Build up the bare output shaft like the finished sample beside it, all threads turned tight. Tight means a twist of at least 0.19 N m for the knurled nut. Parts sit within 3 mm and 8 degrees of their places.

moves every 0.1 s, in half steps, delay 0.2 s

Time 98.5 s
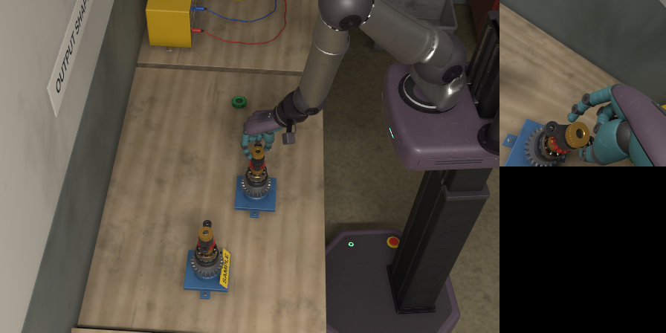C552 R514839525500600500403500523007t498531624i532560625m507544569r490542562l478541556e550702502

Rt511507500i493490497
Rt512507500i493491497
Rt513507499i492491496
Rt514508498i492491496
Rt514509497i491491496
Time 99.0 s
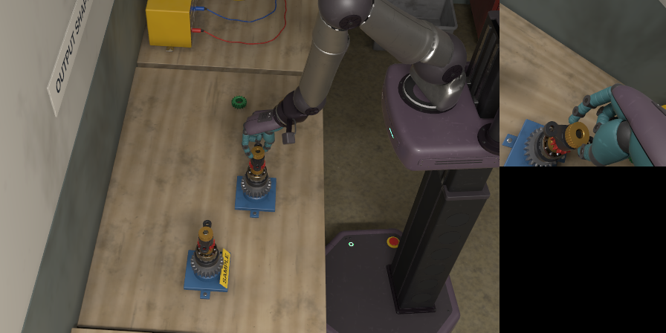C552 R514838525500600500403500523011t503528625i528562626m507544569r490542562l478541556e550702502

Rt514511497i492490496
Rt512512497i493488496
Rt511513496
Ri498487496
Rt503498500i498502500
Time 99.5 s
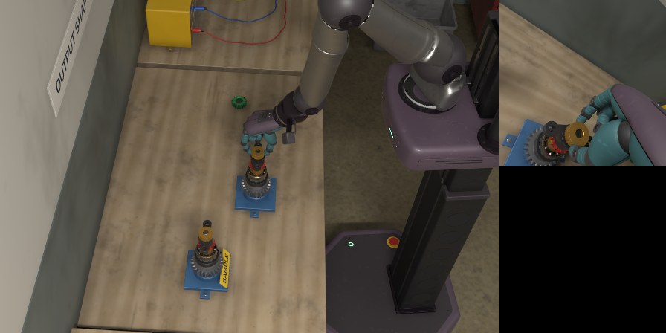C552 R514839526500600500403500523016t514524624i517566626m507544569r490542562l478541556e550702502

Rt502495500i499505500
Rt499496500i501504500
Rt492498500i507501500
Rt484503500i514497500
Rt482508500i517492500
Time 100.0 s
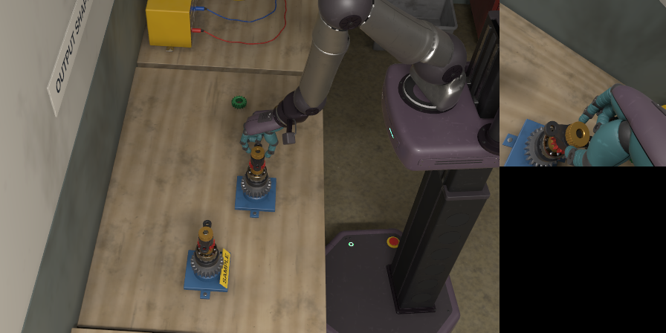C552 R514839525500600500403500523023t515520624i517571626m507544569r490542562l478541556e550702502

Rt488509500i511492500
Rt497510500i502491499
Rt506512499i495488497
Rt510513499i493487497
Rt511508500i493490497
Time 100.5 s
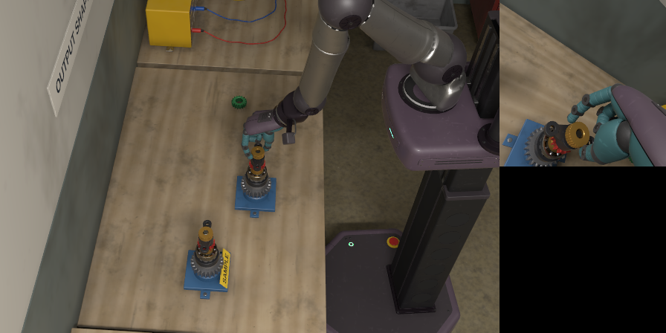C552 R514839525500600500403500523007t498530624i532560625m507544569r490542562l478541556e550702502

Rt511507500
Rt512507499i492491496
Rt513508498i492491496
Rt513509497i491491495
Rt513511497i491490496
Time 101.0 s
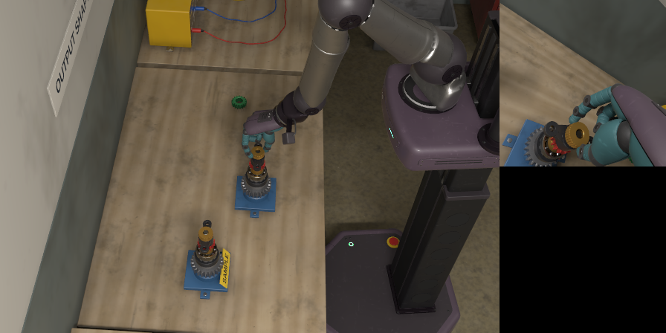C552 R514839525500600500403500523011t503527625i528562626m507544569r490542562l478541556e550702502

Rt513512497i493489496
Rt511513496i495488496
Rt509514496
Rt503499500i497501500
Rt501496500i498504500
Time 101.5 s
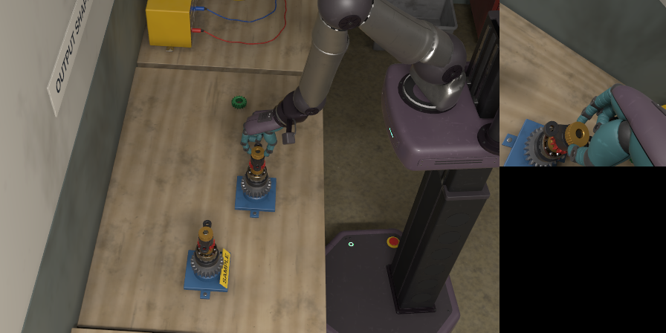C552 R514839526500600500403500523017t516524624i516567625m507544569r490542562l478541556e550702502

Rt500496500i499504500
Rt495497500i505502500
Rt487501500i512499500
Rt482506500i517494500
Rt484509500i514492500
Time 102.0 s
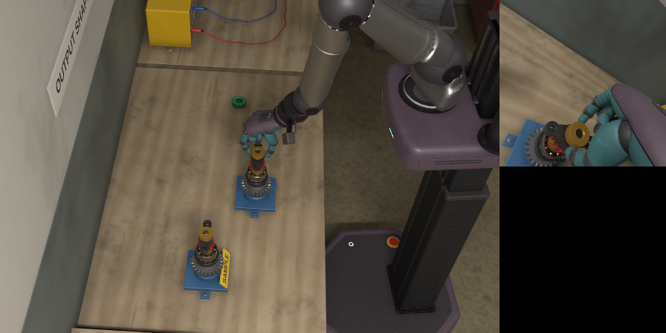C552 R514839525500600500403500523023t511520625i520570626m507544569r490542562l478541556e550702502

Rt494510499i506491499
Rt504512499i498489498
Rt510513499i493487497
Rt511508500i493490497
R501500502t511507500i493491497
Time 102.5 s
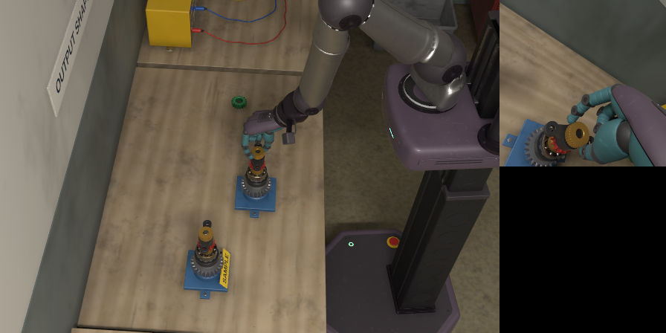C552 R514839525500600500403500523006t499531624i533559625m507544569r490542562l478541556e550702502

Rt511507499i492491497
Rt512508498i492491496
Rt513509498i491491496
Rt514510497i492491496
Rt513512497i492490496
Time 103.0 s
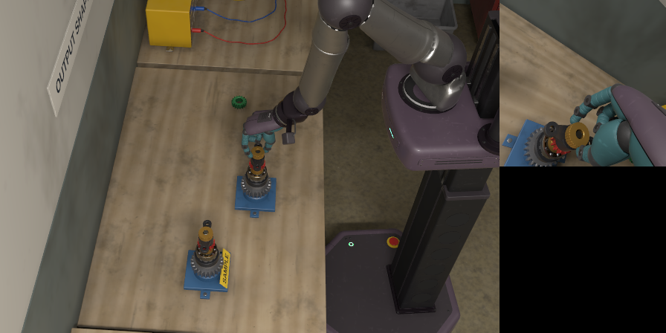C552 R514839525500600500403500523013t504526625i526563626m507544569r490542562l478541556e550702502

Rt512513496i494488496
Rt510514496
Rt504500500i497500500
Rt502498500i498503500
Rt502496500i499504500
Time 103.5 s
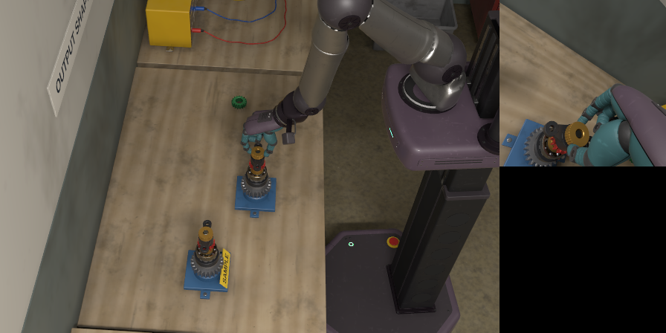C552 R514839526500600500403500523017t516523624i515567626m507544569r490542562l478541556e550702502

Rt499497500i502503500
Rt490499500i509501500
Rt483504500i515496500
Rt482508500i516492500
Rt489510499i509491499
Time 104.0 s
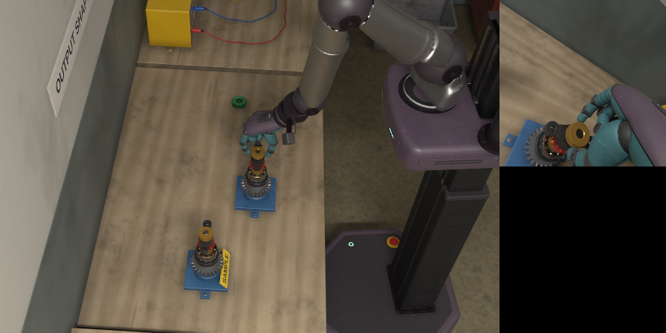C552 R514839525500600500403500523020t504522625i527568626m507544569r490542562l478541556e550702502

Rt500511499i501490498
Rt508512499i494488497
Rt510512499i492488497
Rt511508500i493490497
Rt512507500i494491497
Rt513507499i493491496
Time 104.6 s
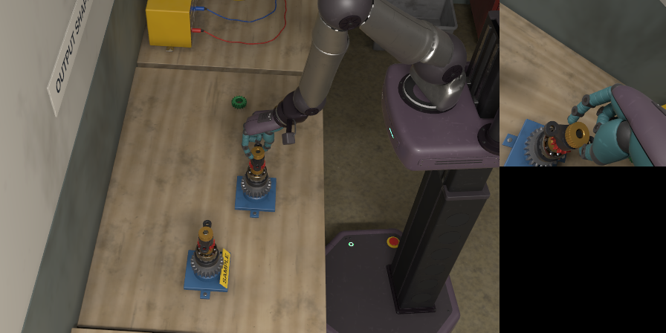C552 R514839525500600500403500523006t499531624i531560625m507544569r490542562l478541556e550702502

Rt514508498i492491496
Rt514509497i491491496
Rt514511497i492490496
Rt513512497i493489496
Rt511513496i494488496
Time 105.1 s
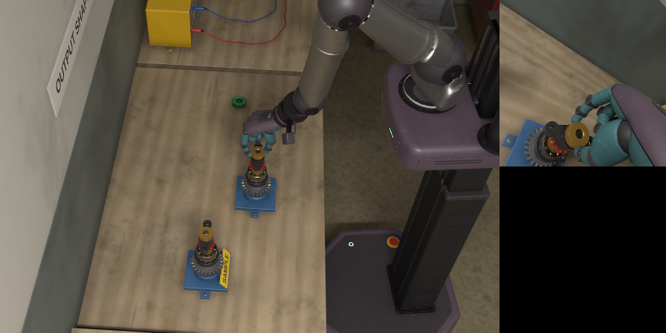C552 R514839526500600500403500523015t507525624i524565626m507544569r490542562l478541556e550702502

Rt509514496
Rt503499500i498501500
Rt501496500i499504500
Rt500496500i500504500
Rt494498500i506502500
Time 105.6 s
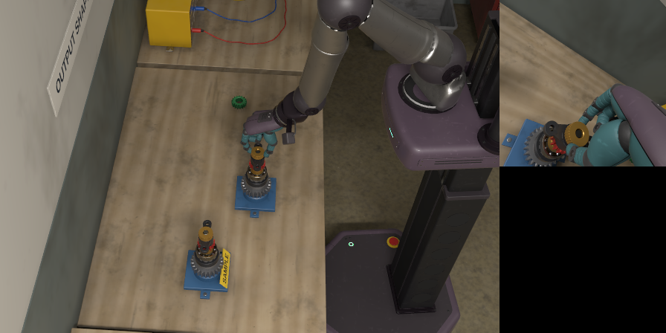C552 R514839526500600500403500523019t517522624i515568625m507544569r490542562l478541556e550702502

Rt486502500i514498500
Rt481507500i517493500
Rt486509500i512492500
Rt496510499i504491499
Rt505512499i496489498
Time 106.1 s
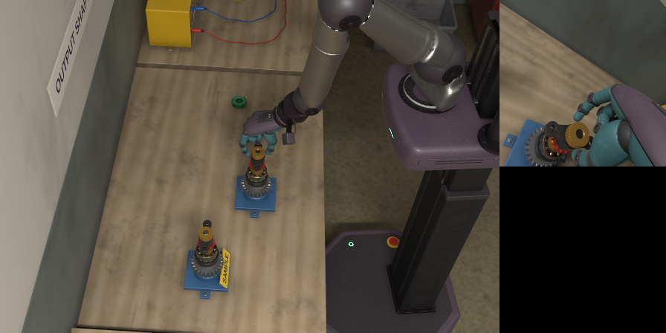C552 R514839525500600500403500523014t498525625i532565626m507544569r490542562l478541556e550702502

Rt510513499i493487497
Rt511508500i493490497
Rt511508500
Rt512508499i493491496
Rt512508498i492491496
